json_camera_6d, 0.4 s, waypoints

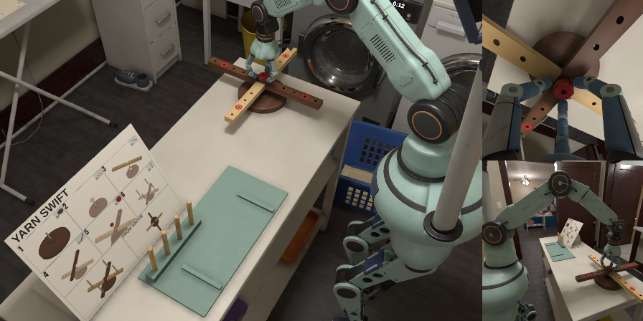R 77 -294 1683, 0 65 76, -43 68 -59, 41, tips 0 -28 147, 25 14 147, -25 14 146. Base. Camera 1182, 0 -65 -76
{"arm": {"position": [0.077, -0.294, 1.683], "rotation": [0.902, 0.329, -0.281, -0.433, 0.683, -0.588], "gripper": 0.041, "thumb": [0.000, -0.028, 0.147], "index": [0.025, 0.014, 0.147], "middle": [-0.025, 0.014, 0.146]}, "base": [0.000, 0.000, 0.000]}

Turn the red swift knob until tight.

{"arm": {"position": [0.076, -0.294, 1.683], "rotation": [0.930, -0.276, 0.242, 0.367, 0.704, -0.607], "gripper": 0.041, "thumb": [0.000, -0.028, 0.147], "index": [0.025, 0.015, 0.147], "middle": [-0.025, 0.014, 0.147]}, "base": [0.000, 0.000, 0.000]}
